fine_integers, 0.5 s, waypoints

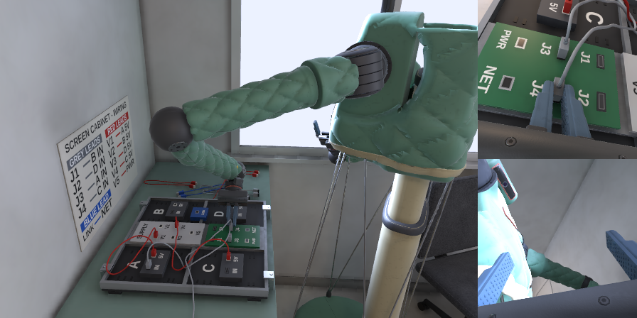R 244 -189 1178, 20 47 86, 98 -15 -14, 110. L 418 364 930, -34 71 -62, 90 43 0, 11. Base. Camera -108 1272 1664, 44 -80 -41, -87 -48 1
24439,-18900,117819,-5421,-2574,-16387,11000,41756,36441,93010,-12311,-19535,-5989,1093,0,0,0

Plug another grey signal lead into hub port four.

24439,-18894,117809,-5417,-2576,-16388,11000,41647,36542,92789,-12366,-19589,-5912,2093,0,0,4
